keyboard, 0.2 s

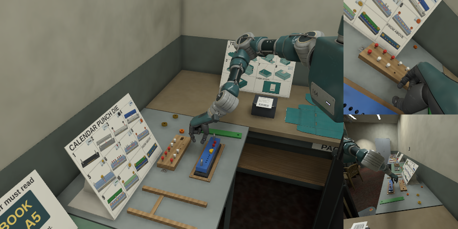R 110 753 1118, 0 100 -1, -93 0 36, 10, tips 15 29 124, 16 64 126, 6 44 68, -10 41 60, -22 40 55. Base. Camera 1632, 0 49 87, 100 0 0

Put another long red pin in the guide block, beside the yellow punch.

> a46 f1 s2 x1 middle 0 -1 4 ring 0 -1 5 little 1 -3 3
